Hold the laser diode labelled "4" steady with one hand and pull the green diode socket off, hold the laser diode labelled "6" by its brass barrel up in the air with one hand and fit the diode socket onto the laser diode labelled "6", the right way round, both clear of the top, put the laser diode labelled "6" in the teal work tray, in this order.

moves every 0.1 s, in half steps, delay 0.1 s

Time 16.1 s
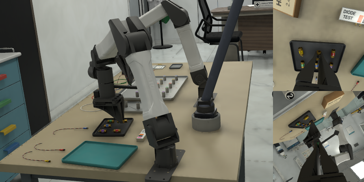C517 R482602628489529405588458477005 L475628588501600499465500406011

R500500497 L502486490508542503500
R502502490501498510500 L503486489508542503500
R504500480502494520500 L503486489508540503500
R505500469500492527500 L505486490510540502500
R507498462500490530500 L503486492510542502500
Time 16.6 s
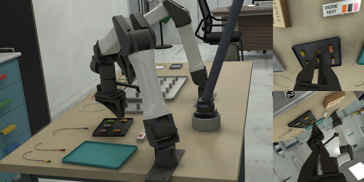C517 R482602626489529405591463478005 L475625586499600506438504422011

R507498462500490530500 L503488492508542503500
R508498464501490531500 L503488492508542503500
R509498465500490530500 L505488490510542505500
R509498465500492530500 L505488490511542503500
R508498464500492530500 L505488493510542502500
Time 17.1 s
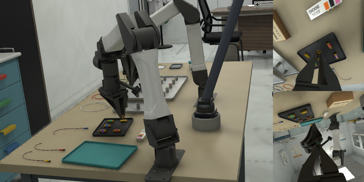C517 R484602618490527404598487486005 L476622584499599513415507447011

R508498464501490531500 L505488493508540503500
R508498464501490531500 L503488492508540503500
R509500465501490531500 L502488490508540503500
R508502464501490531500 L503488492511542503500
R508502464501490531500 L505488493511542503500
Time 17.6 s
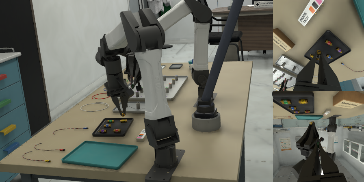C517 R486602610491525403599512494005 L476619581502598520403507478011

R508502464501492531500 L506488492508542503500
R509502465501492531500 L505486490508542503500
R508502466501490531500 L505486490508542503500
R506502465500490530500 L506488492510542502500
R506502465501490531500 L505488490511540503500
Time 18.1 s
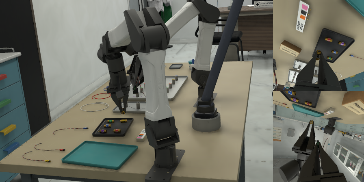C517 R488602601492523403593536501005 L477616579507596525401505512011

R506500465501492531500 L506488489508540503500
R506500465502492530500 L506488489508540503500
R505500463501490531500 L505488490508542503500
R505500463501490531500 L505488490510542502500
R506502465501490531500 L505488490508540503500
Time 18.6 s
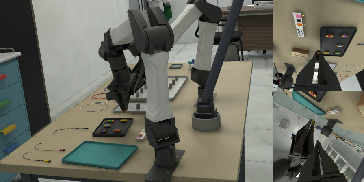C517 R490602593495521402581558508005 L479613577514595529410500543011

R506502465501490531500 L506488489508540503500
R506502465501490531500 L506488489510542505500
R506502465501492531500 L505486490510542502500
R506502465501492531500 L505486490510542502500
R506502465502490533500 L505488490510540502500
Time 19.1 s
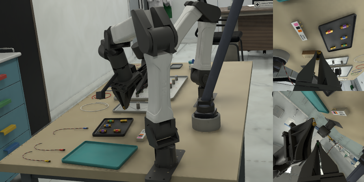C517 R491602585497520402564576514005 L480611575521593530429493570011

R508502464502490533500 L505488490510540505500
R506504465501490531500 L506488489508540503500
R506502468500492530500 L506488489508540503500
R504502478500494521500 L505492493507528502500
hold
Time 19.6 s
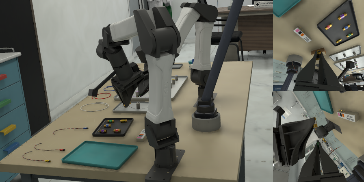C517 R493603577500521402541589519005 L481608572528592528456486589011

R500500497
hold
R497500500
R490504498500502500500
R485508498501504499500
R479510497501506499500
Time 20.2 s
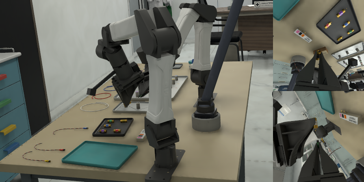C517 R493603575500521402537591519005 L481608572529591528461485591011

R477508499500506497500
hold
hold
hold
hold
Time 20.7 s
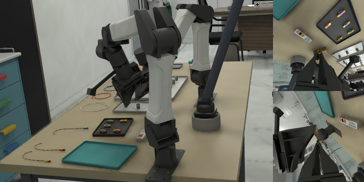C517 R489604575497521402540590518005 L481608572529591528461485591011

R496500501
R493500501
hold
hold
hold
R496502498
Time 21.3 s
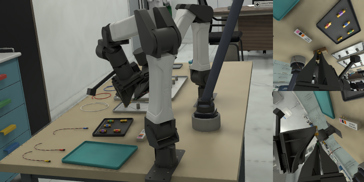C517 R489604575497521402540590518005 L481608572529591528461485591011

R492504497
R489504497
R490502495
R493504498
hold
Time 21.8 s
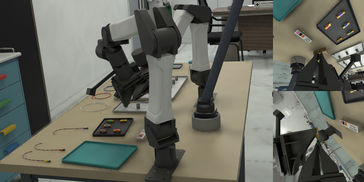C517 R487605574497521402540590518005 L481608572528592528461485591011

hold
hold
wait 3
R490506504503504500500 L512496505503502495500
R481508506504508502500 L519494507505502490500
R475510508505512503500 L528492510506504486500
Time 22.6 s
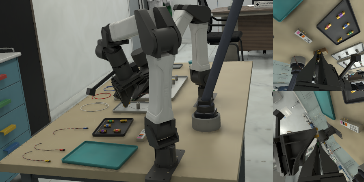C517 R487605574497521402539590518005 L481608572528592527461485591011

R470510511505516503500 L535490512508504482500
R462514515507520505500 L544488514510506478500
R458516519507522505500 L553486517513506475500
R458516519508524503500 L554486519513506472500
hold
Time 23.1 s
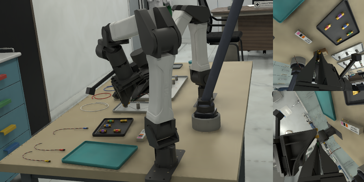C517 R486605574497520402538591518005 L481607571528592527462485591011

hold
R464514516511520503500 L548488518511504474500
R469512514512518505500 L542490517507504475500
R474512513514514504500 L537492515503504476500
R477510513513514502500 L533492513503504479500
R475510511510514502500
